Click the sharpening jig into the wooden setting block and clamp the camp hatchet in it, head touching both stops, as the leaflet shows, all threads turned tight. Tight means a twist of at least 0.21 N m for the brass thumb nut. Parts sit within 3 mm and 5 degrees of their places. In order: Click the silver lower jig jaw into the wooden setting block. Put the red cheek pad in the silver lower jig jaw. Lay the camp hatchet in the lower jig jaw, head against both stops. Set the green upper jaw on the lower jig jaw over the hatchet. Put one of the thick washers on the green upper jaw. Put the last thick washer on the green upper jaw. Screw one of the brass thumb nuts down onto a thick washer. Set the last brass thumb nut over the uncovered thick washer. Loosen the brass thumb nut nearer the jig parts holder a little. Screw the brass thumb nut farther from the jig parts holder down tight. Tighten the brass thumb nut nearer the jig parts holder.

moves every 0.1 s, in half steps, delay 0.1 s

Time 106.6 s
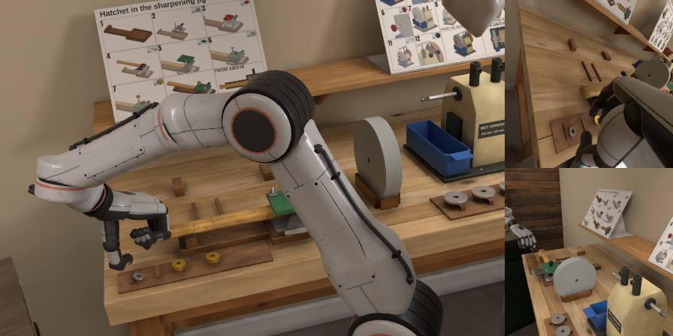C526 R422669501501600500554499584020t523538655i524596656m508561605r486557594l469555585e496571431

hold
R502498501
hold
hold
R502498501
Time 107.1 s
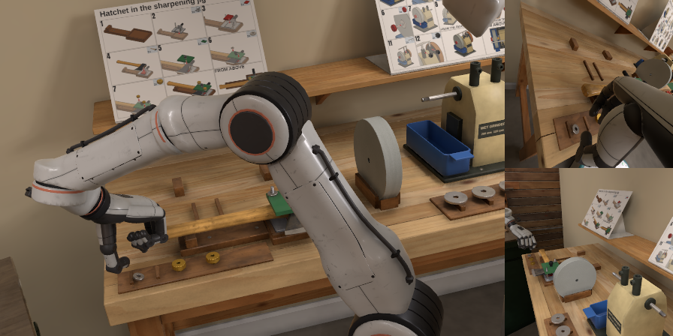C526 R421669501501600500554499584020t523538655i524596656m508561605r486557594l469555585e496571431

R504498501
hold
hold
hold
R502502499501492504500
R502508501500482508500
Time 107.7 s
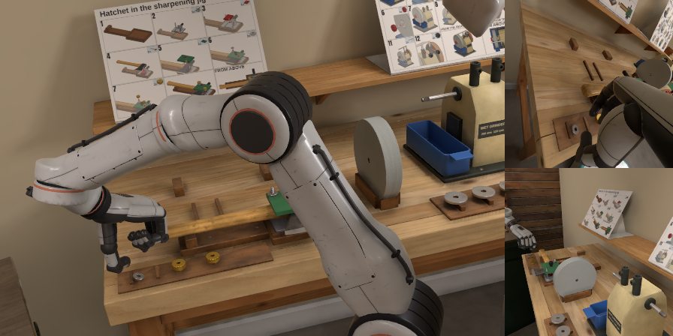C526 R421669501500600500553500585020t523538655i524596656m508561605r486557594l469555585e496571431

R504510501500474513500
R503512503502470515500
R504512501501468517500
R504514501501470517500
R506514502501470517500
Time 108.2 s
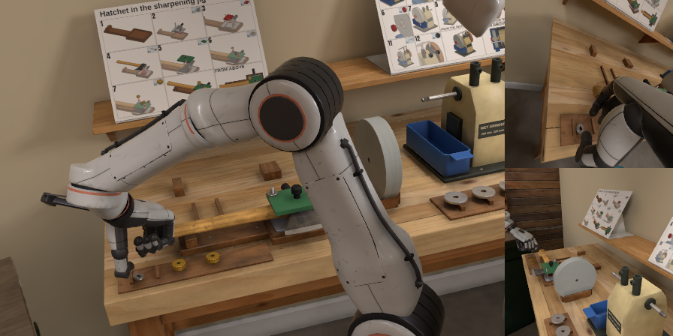C526 R421673502488599499529504596020t523538655i524596656m508561605r486557594l469555585e506566428

R503514503501468517500
R503514503501468517500
R504514501501470517500
R504514501500478513500
R504514501502484509500t501503500i500497500
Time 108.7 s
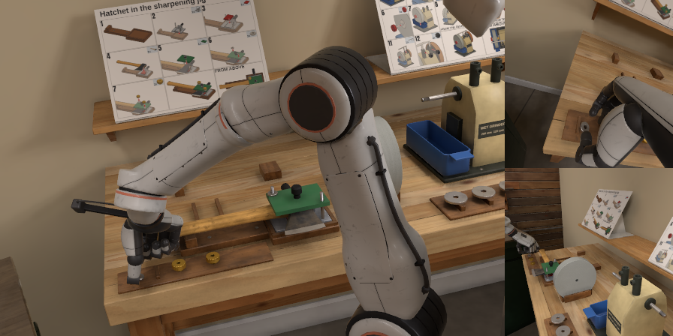C526 R420677502475597495501505600020t523538655i524596656m508561605r486557594l469555585e516563426

R502520501t501505500i500495500
R502522501
R500514500i500495500
Rt500501500i501495500
Rt500501500i501495500
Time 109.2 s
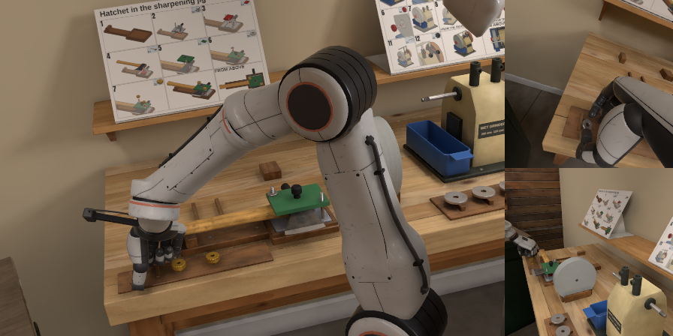C526 R420682502473596494495505600012t524543655i524590657m509561605r486557594l469555585e516563427

R502498499t500502500i501495500
Rt500503500i500495500
Rt500504500i500495500
Rt500504500i500495500
Rt500499500i500498500
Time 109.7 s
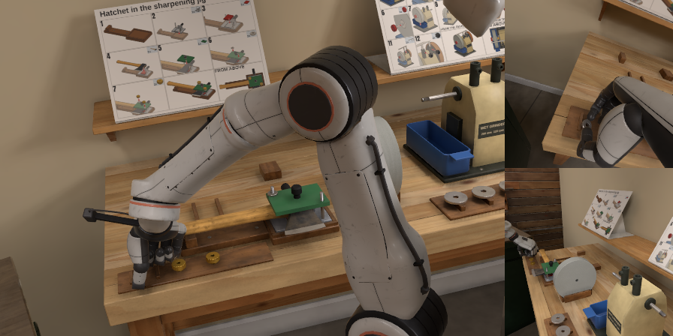C526 R420682502473596494496505600005t524546655i525584657m509561605r486557594l469555585e516563427

Rt500502498i500497498r500500499l501500499
Rt501506497i501494496m500500496r500500496l501501496
Rm500500495
Rt501507497i501493497m500500495r500500496l501501496
Rt500508497m500500495r500500496l501501496
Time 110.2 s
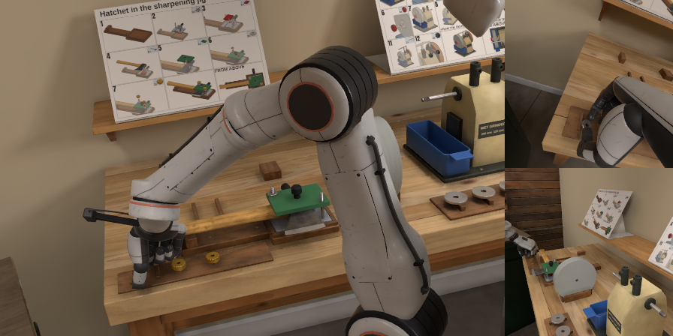C526 R420682502473596494496505600005t525546655i526583656m509561600r486557590l470556581e516563427

R500500500t501509497i502492497m500500496r500500496
Rm500500496r499501496l500501497
Rt501510496i502491496m500500496r499501496l500501497
Rm500500496r500501496l500501497
Rm500501496r500501497l500501497
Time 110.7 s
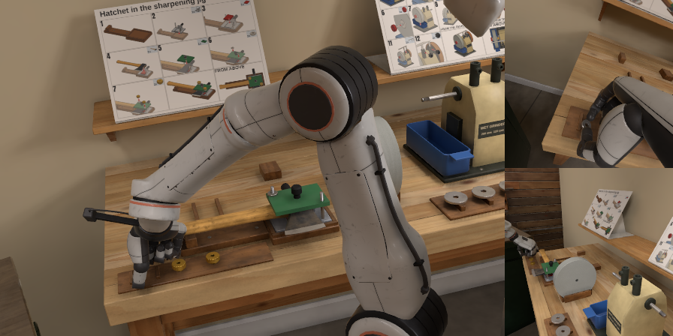C526 R420682502473596494496505600005t525546655i526583657m509562593r486558584l470558576e516563427

R499488498
R498466499501504498500m500502498r499502498l500501498
R502440501499506496500
R506420502499508496500
R521418506500510494500r500502499
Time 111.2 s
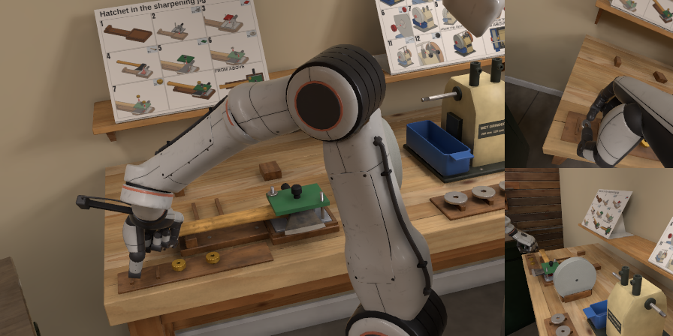C526 R420673502474597495499505600006t525546655i526583657m509564590r486560580l469559572e519562425

R544426513500512492500
R568446523498512491500
R588466528498512493500
R597482531498512491500
R601488532500512492500
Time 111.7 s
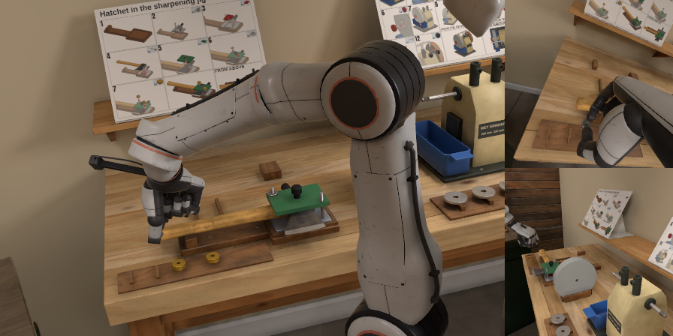C526 R437659508479598497510505599006t525546655i526583657m509564590r486561580l469559572e529561419

R601490532500512492500
R601490532500512492500
R601488532500512492500
R601490532501512490500
R601490532501512490500
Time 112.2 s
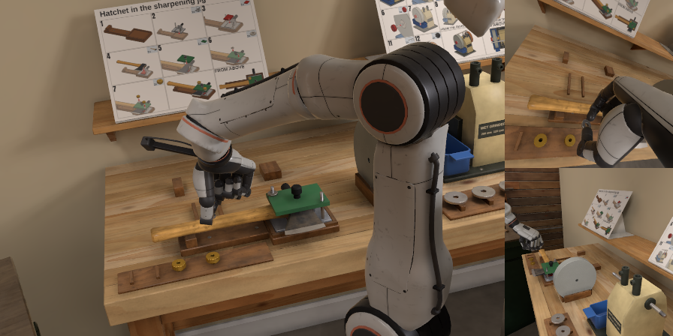C526 R464656516485599499521505598006t525546655i526583657m509564590r486561580l469559572e537560412

R601490532501512490500
R603490533501512490500
R601488532500512492500
R599492532500512492500
R599496532501512490500
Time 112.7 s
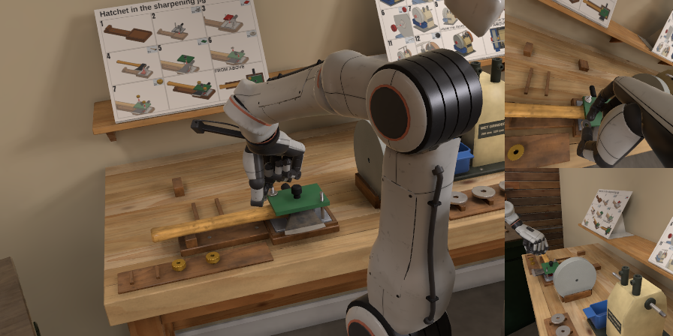C526 R491653525491600499531504595006t525546655i526583657m509564590r486561580l469559572e540561406

R591500529501512490500
R582504527500510492500
R573508522500510492500
R569512521502510492500
R561512520502508492500
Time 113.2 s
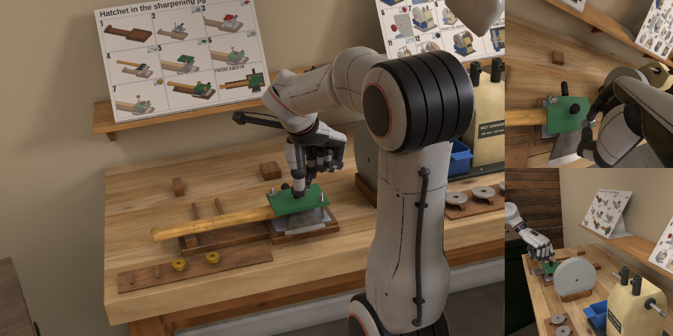C526 R514655532496600499540502592006t525546655i526583657m509564590r486561580l469559572e538561406

R552512515500506494500
R536510511502504494500
hold
hold
hold
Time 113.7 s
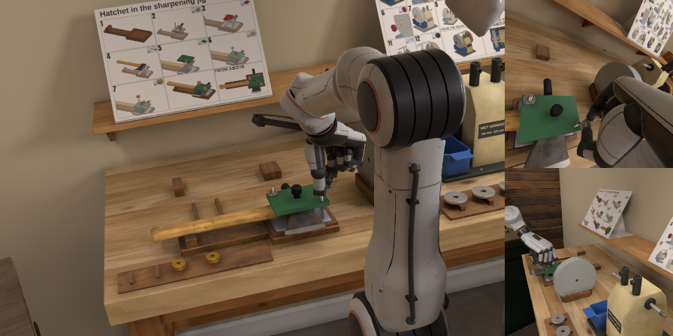C526 R524657536500600500543500590006t525546655i526583657m509564590r486561580l469559572e537560408

R499500502
R496502505
R494504507
R492504506
R492504506
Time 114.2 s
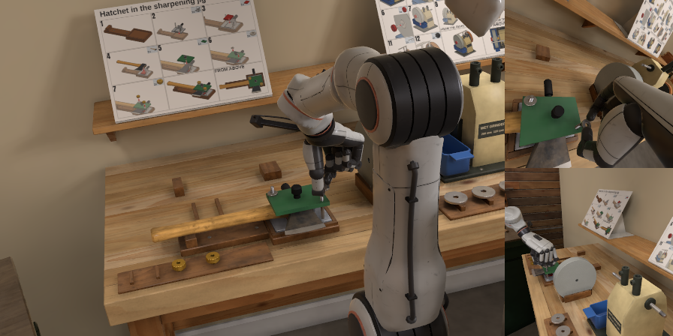C526 R523658537500600500543500590006t525546655i526583657m509564590r486561580l469559572e536560410

R494506505
R497508503t502510496i501491496m500500499
R498508501
R498508499
R501510498
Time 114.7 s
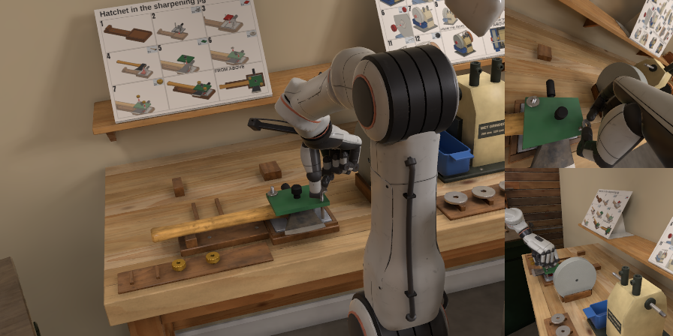C526 R522660538500600500543500590006t525546655i526583657m509564589r486561580l469559572e536560412

R501512498
R500498500
hold
hold
R499500498
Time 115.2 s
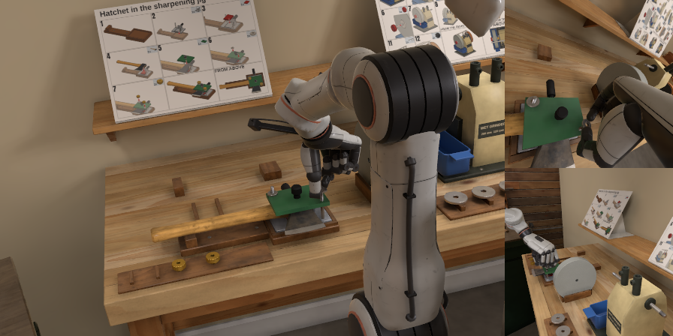C526 R522660538500600500543500590006t525546655i526583658m509564589r486561580l469559572e536560412

hold
hold
R500500500
R500504500
R501508498
R501512498
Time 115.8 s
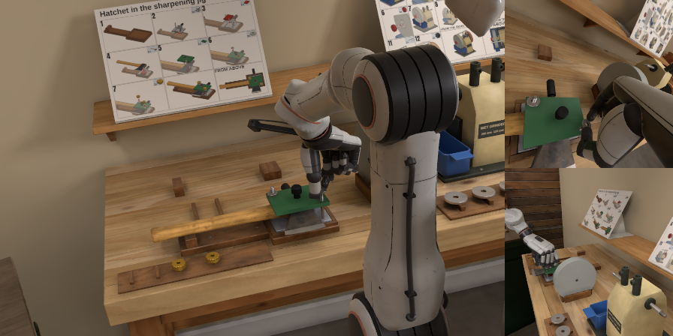C526 R522660538500600500543500590006t525546655i526583658m509564589r486561580l469559572e536560412

R501516498
R500496500i502490494
hold
hold
hold
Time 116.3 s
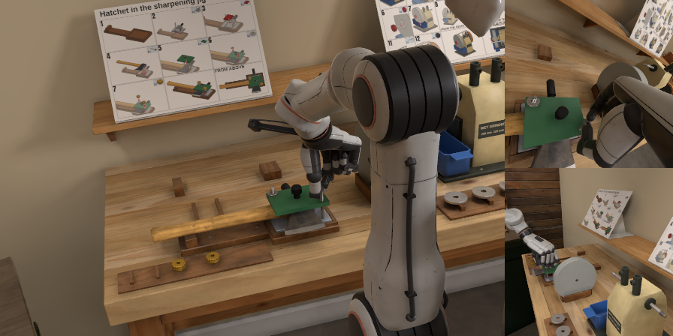C526 R522660538500600500543500590003t526549653i526583658m509564589r486561580l469559572e536560412

hold
Rt500506499
Rt499505500i501490494
R499498498t499502501i501493496
R497498497t499501501
R497500497m500500501
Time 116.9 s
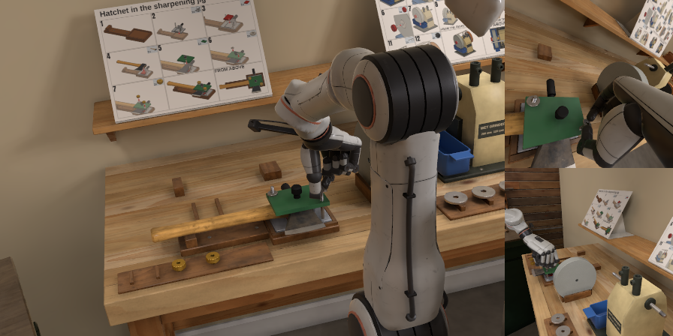C526 R522660538500600500543500590004t526548654i525583658m509564589r486561580l469559572e536560412

R499500498t500503499l500500501
R499500498i501494496
hold
R497500497
Ri501493496
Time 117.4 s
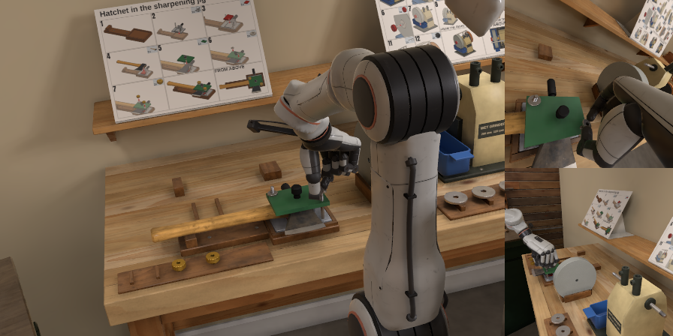C526 R521660537500600500543500590005t526547655i525583658m509564590r486561580l468559573e536560412

R500498500t500505498i502491495l501500500
hold
hold
Rm500500499
hold
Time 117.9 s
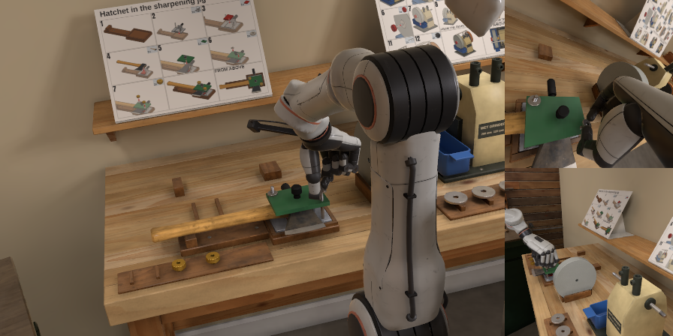C526 R521660537500600500543500590004t526548654i526583658m509564590r486561580l469559573e536560412

hold
R499500498
R499500498506500493500t499502500i501493496
R497500497511500484500t499503500m500500501
R495500496515500479500t499504499i501492495
R497500497516500480500t500506498i502491495
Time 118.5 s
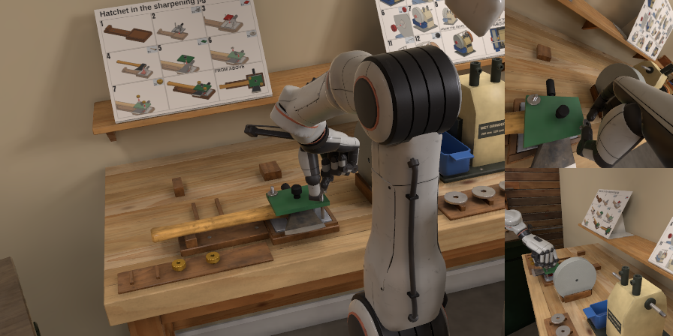C526 R522660537506600504543494590005t525547655i526583658m509564589r486561580l469559573e536560411

R497502497518500480500
R497504497516500482500t500508497i502490494m500500499
R497506497510498488500t500509497i502489494
R498508499504498495500
R500510500501500498500t500507498i502490495l500500499
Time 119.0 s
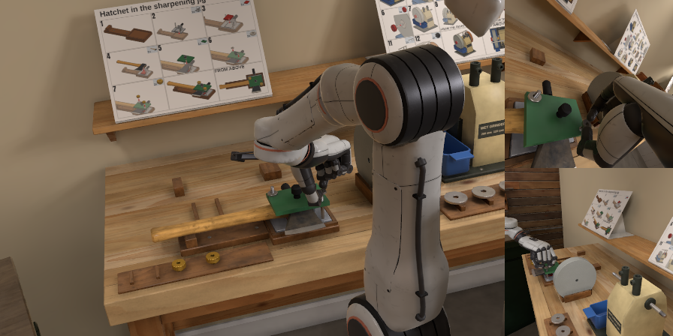C526 R522661537521596518541474588005t525547655i526582657m509564589r486561580l469559573e537560411

R501510498t500504499i501493496
Rt500503499l501500500
Rm500500501
hold
R498500499i501494496r500499500
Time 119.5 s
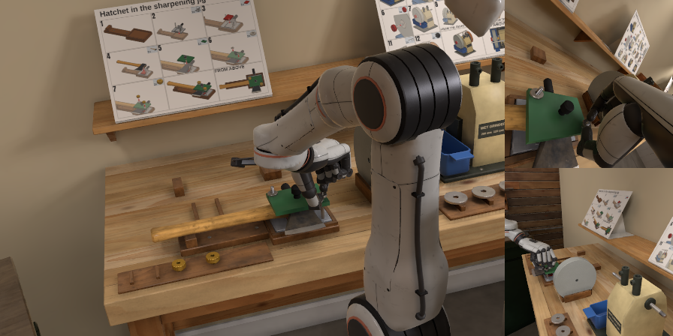C526 R522663537522596518540474588005t525547655i526582658m509564589r486561580l469559572e536560412

Rt500503499i501495497
R500498500t500501500i500498499r499500500
R500492500t500499500i500501500r500501500
R500478500t500499500i500502500
R500466500499500504500t500498500i500502500
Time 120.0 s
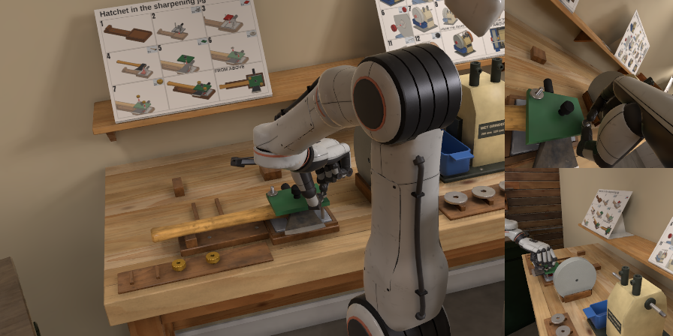C526 R522662538522596518540474588006t525546655i525583658m509564590r486561580l469559572e536560412

R504466501491500510500t500497500i500503500
R506468502482502518500t500494500i499508500m500499505r500498503l501498503
R505470504480500523500t499494499i499509499m500499508r500498504l500498505
R505470504482500524500t499497499m500500508r500497509l501496506
R505474504484500518500m500500508l501498507
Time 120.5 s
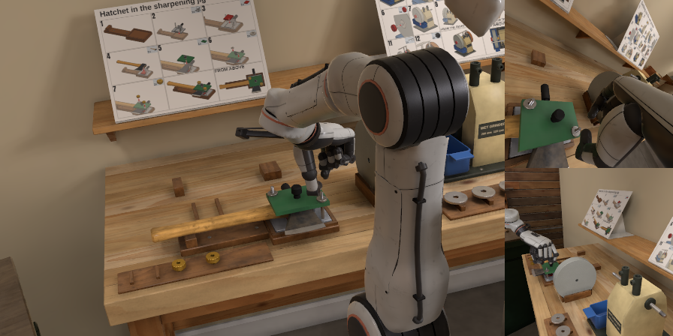C526 R522654538511599508543488590016t525540655i525591657m509563594r486560583l469557575e537560408

R501482502488500513500m500499507r499500505
R500490500m500499506r500500503l500501504
Rm500500503r500500503l500500503
hold
Rm500500501r500499502
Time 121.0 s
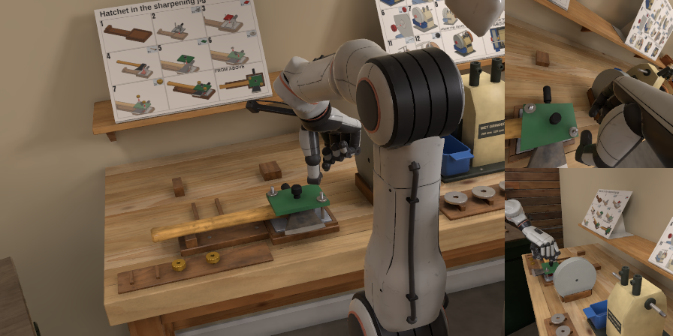C526 R522650538500600500543500590017t524539654i524594657m509562605r486558592l469555584e537560409

hold
Rt500496505i499504506m500500506
Rt500482518i499521519m498507532
Rt501465522i502540521m498539561
Rt500455514i509543511m499572561
Rt498464503i508528501m502570536
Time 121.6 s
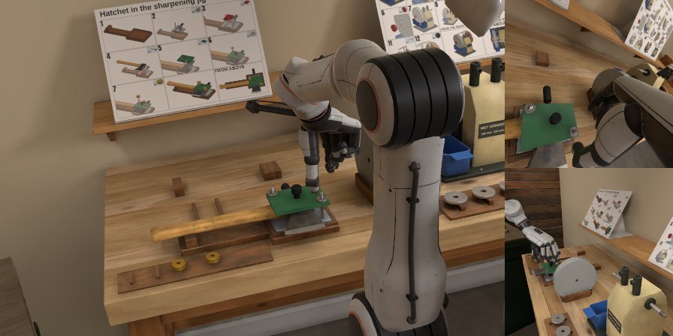C526 R522650538500600500543500590073t525512676i525629679m507583657r486557593l469555584e537560409

Rt497481498i506509499m502547509
Ri503504499m502522500
hold
Rt499499500m500504500
R489498495t499510501i500492501m500492500
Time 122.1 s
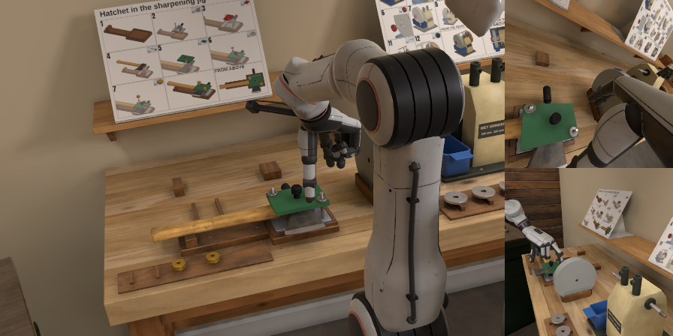C526 R522650538500600500543500590136t522485675i534648677m509649678r486557593l469555584e537560409

R470498487t500516501i500485501m500488500
R451500477500502500500t500515501i500486501m500488500
R430500469t500512500i500489500m500488500
R417500465500502500500t500513500i500489500m500488500
R413500462t500513500i500490500m500488500
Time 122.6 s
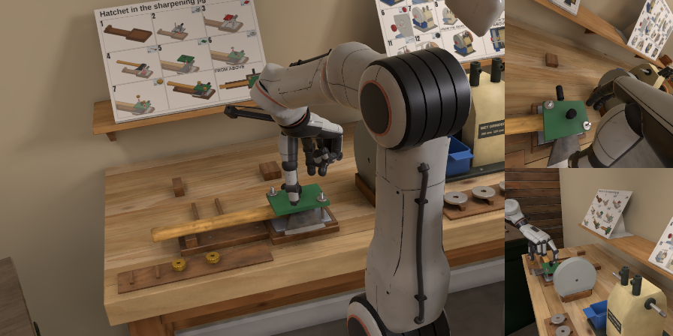C526 R510650532501600500545499590105t521504677i534629678m509632678r486557593l469555584e538560408

R411502461498502501500t500512500i500489500m500488500
R410502460t500510500i500489500m500488500
R411508463498502501500t500510500i500489500m500488500
R411516463498502501500t500509500i500488500m500488500
R415528464498502501500t500509500i500488500m500488500
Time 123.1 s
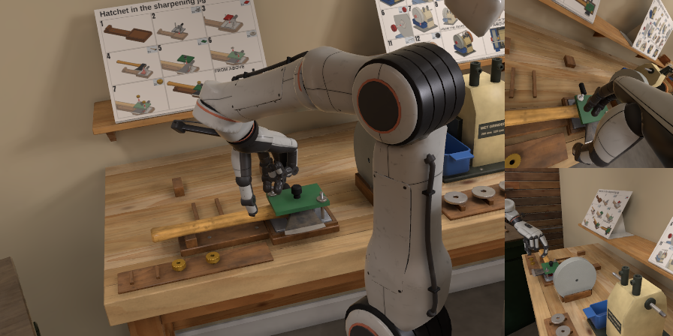C526 R485651522501600501547499588068t521522677i534611678m509612678r486557593l469555584e537560412

R419538463498502501500t500509500i500487500m500488500
R424546467499502504500t500509500i500494500m500489500
R430550469499502504500t500508500i500494500m500495500
R443548475498502501500t500503500m500497500
R458538481t500499500i500498500
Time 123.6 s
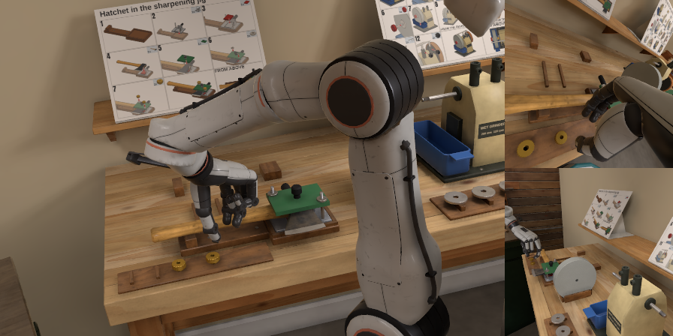C526 R465663513501600501549499587040t521536677i534597678m509597678r486557593l469555584e528561420

R476522489t500503499i500497499m500497499r500500499
R491508495t500502500i500500499m500499500r500500501
Rt500504499i500498499m500499499r499500500
R502498501499500502500t500508498i500497499m500497499r500501497l501501497
Rt501512497i499494499m500494498r500500496l501501496
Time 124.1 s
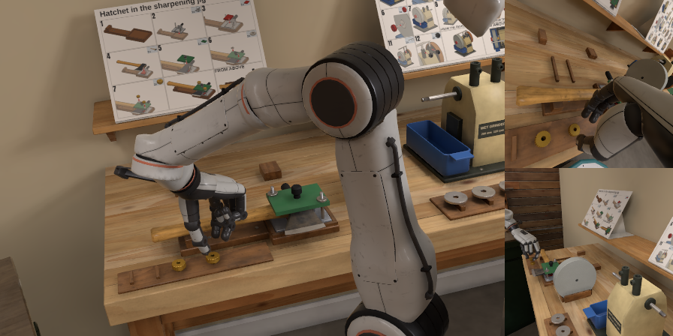C526 R460667511501600500549500587034t522539676i534594677m509594677r486557593l469555584e523561423

Rr500500496
R500502500t499493502i500504501m500504501r500500503l500500502
R495514503m500506502r500500503
R491526503r500500503
R491532503t500497501r500500501l500499502
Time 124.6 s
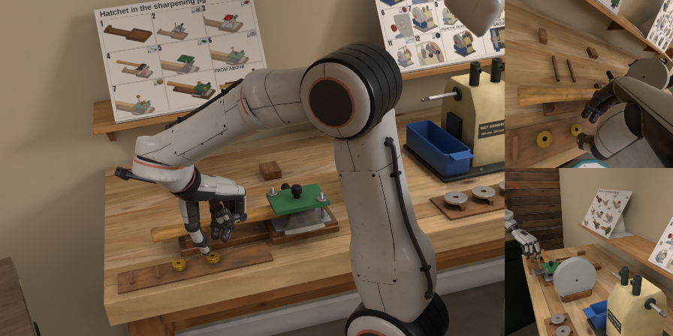C526 R459669511500600500549500587034t521539676i533594678m509595677r486557593l470556583e523562424

R493532502
R498528501
R501522498t500504500i500499500m500498500
R501512498t500506500i500496500m500495500
R501504498t500506500
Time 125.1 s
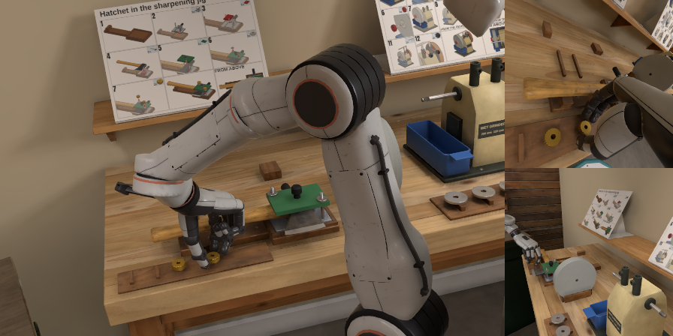C526 R458677512500600500549500587033t521539677i533594678m509594678r486557594l469555585e519563427

R502500501t500505500i500496500m500495500
Rt500505500i500496500m500495500
Rt500500499i500496500m500495500
Ri500496501m500501500
Rt500504499i500501500m500498499
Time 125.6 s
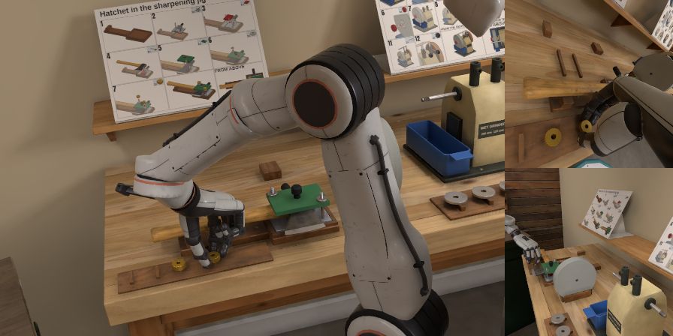C526 R458677512500600500549500587024t521543677i533588678m509588678r486557594l469555585e518563427

Rt501512498i500499499m500497498r500500498l501501498
R501496498m500495499r500500496l501501496
R501474498t501511498i499496499m499494498r500500496l502501496
R500450500i499495498r500500496l501501496
R501426502500498500500t501511497i499494498m499493497r500500496l501501496
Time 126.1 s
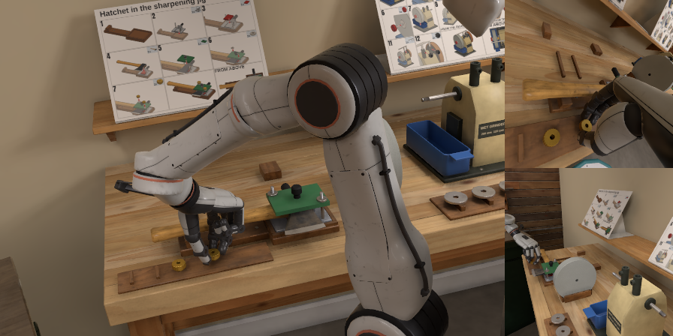C526 R458673512500600500550500587021t522546677i533589678m509589678r486557590l470556581e519562426

R508416507m500493497r500500496
R523416521500496500500t501513496m500493497r500501496l500501497
R537428538t501514496i499494498m500492497r500501496l500501497
R554446556500498500500t501515496r499501496l500501497
R567462568500498500500r499501496l500501497
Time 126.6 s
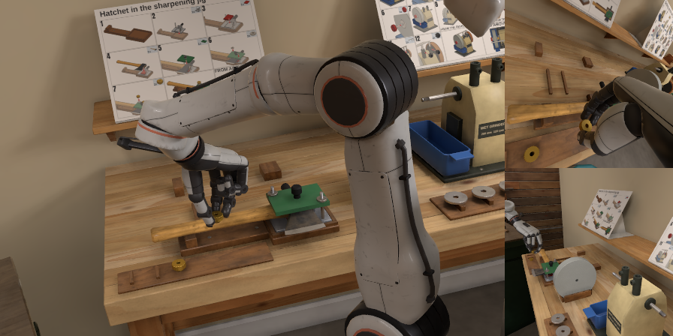C526 R464653518500600500547500588021t522546677i533588677m509588678r486558583l470558575e527561421

R572476574500496500500
R572482574r500502498l500501498
R566492566
R558498557502498499500
R552506551
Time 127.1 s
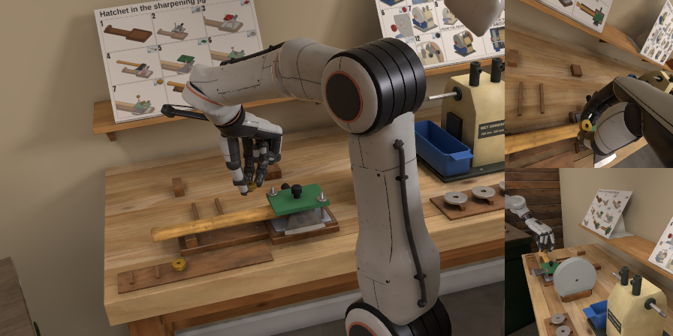C526 R482648537499600498545502589020t522546677i533588677m509588678r486560580l469559572e529561423

R548510548
R542512542504498501500
R534510533
R520508518
hold
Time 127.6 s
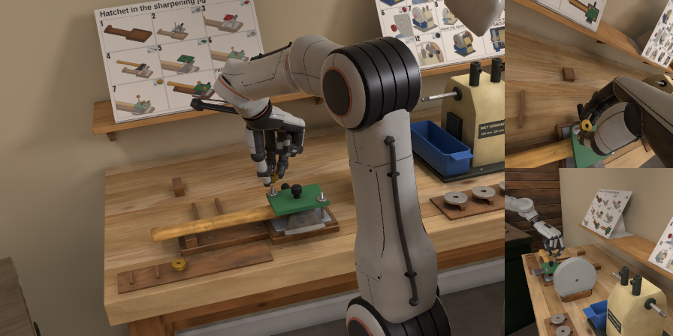C526 R494651548499600499543501590020t522546677i533588677m509588678r486560580l469559572e529561427

hold
hold
Rt500514496r499501499
R496502499
R494504498
